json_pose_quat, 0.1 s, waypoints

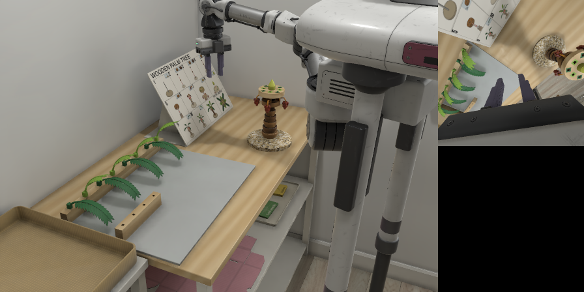R 804 -249 288, -6 2 -100, -40 -92 0, 32. Base. Camera -159 865 774, 57 -68 -46, -76 -64 -1
{"arm": {"position": [0.804, -0.249, 0.288], "rotation": [0.004, -0.978, 0.206, 0.032], "gripper": 0.032}, "base": [0.000, 0.000, 0.000]}

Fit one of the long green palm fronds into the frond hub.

{"arm": {"position": [0.839, -0.181, 0.268], "rotation": [0.008, -0.989, 0.141, 0.043]}, "base": [-0.001, 0.000, 0.000]}
